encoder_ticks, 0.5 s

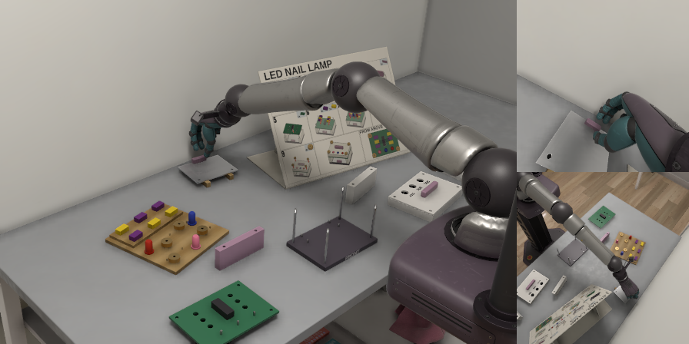R joints 8 83 16 31 -33 22 20, 874 -46 59, 15 -2 -99, 98 -12 16, 22, tips 15 28 125, 24 65 125, 6 65 125, -10 40 66, -21 39 60. Torso joints 704. Base. Camera -356 961 891, 62 -61 -49, -69 -73 3
2141,2989,2235,2406,1667,2300,2281,22,15,28,125,24,65,125,6,65,125,-10,40,66,-21,39,60,704,0,0,2048

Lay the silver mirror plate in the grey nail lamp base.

2128,3067,2258,2292,1678,2328,2244,22,15,28,125,24,65,125,6,65,125,-10,40,66,-21,39,60,704,0,0,2048
